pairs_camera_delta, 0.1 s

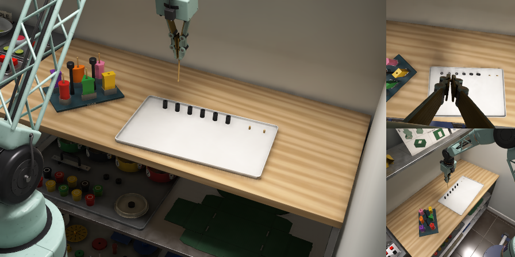R -48 -270 1901, 3 71 71, 91 28 -31, 4. Base. Camera 1987, 7 -82 -57

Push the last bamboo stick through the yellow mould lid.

position x=-50 y=-17 z=+8 rotation rx=+0.5 ry=-3.3 rz=-1.5 grip=-4 | base forward=+0 left=+0 turn_left=+0.0
